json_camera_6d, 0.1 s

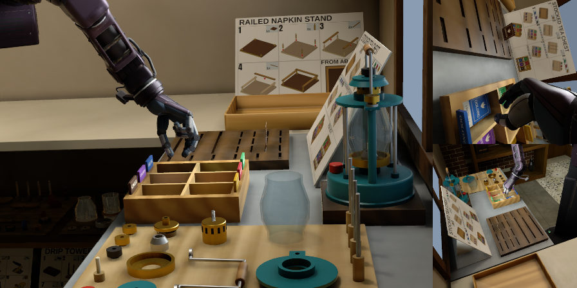R -77 15 1448, 9 98 -16, 94 -3 35, 18, tips 13 24 104, 20 55 105, 5 54 105, -8 34 55, -18 33 50. Base. Camera 1263, -6 -97 -24
{"arm": {"position": [-0.077, 0.015, 1.448], "rotation": [-0.335, 0.187, 0.923, 0.937, -0.031, 0.347], "gripper": 0.018, "thumb": [0.013, 0.024, 0.104], "index": [0.020, 0.055, 0.105], "middle": [0.005, 0.054, 0.105], "ring": [-0.008, 0.034, 0.055], "little": [-0.018, 0.033, 0.050]}, "base": [0.000, 0.000, 0.000]}

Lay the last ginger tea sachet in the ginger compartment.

{"arm": {"position": [-0.044, -0.006, 1.483], "rotation": [-0.266, 0.130, 0.955, 0.961, -0.041, 0.273], "gripper": 0.018, "thumb": [0.013, 0.024, 0.104], "index": [0.020, 0.055, 0.105], "middle": [0.005, 0.054, 0.105], "ring": [-0.009, 0.034, 0.055], "little": [-0.018, 0.033, 0.050]}, "base": [0.000, 0.000, 0.000]}
